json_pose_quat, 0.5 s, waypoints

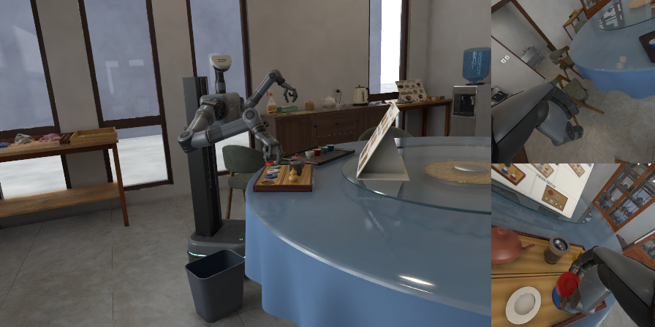R 472 -541 854, -1 1 -100, 85 -53 -1, 49, tips 17 12 124, 26 77 124, 6 78 125, -13 42 57. L 375 554 1046, -1 0 -100, -99 -11 1, 22, tips 17 -28 123, 25 -66 125, 6 -66 124, -13 -40 67. Base. Camera 820 -2041 1212, -29 93 -23, 96 29 -7
{"right": {"position": [0.472, -0.541, 0.854], "rotation": [0.004, -0.876, -0.482, 0.002], "gripper": 0.049, "thumb": [0.017, 0.012, 0.124], "index": [0.026, 0.077, 0.124], "middle": [0.006, 0.078, 0.125], "ring": [-0.013, 0.042, 0.057]}, "left": {"position": [0.375, 0.554, 1.046], "rotation": [0.002, 0.746, -0.666, -0.002], "gripper": 0.022, "thumb": [0.017, -0.028, 0.123], "index": [0.025, -0.066, 0.125], "middle": [0.006, -0.066, 0.124], "ring": [-0.013, -0.040, 0.067]}, "base": [0.000, 0.000, 0.000]}

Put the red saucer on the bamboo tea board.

{"right": {"position": [0.475, -0.632, 0.831], "rotation": [0.002, -0.889, -0.457, 0.003], "gripper": 0.034, "thumb": [0.018, 0.025, 0.123], "index": [0.025, 0.072, 0.124], "middle": [0.006, 0.071, 0.124], "ring": [-0.013, 0.043, 0.056]}, "left": {"thumb": [0.017, -0.027, 0.123], "middle": [0.006, -0.067, 0.124]}}
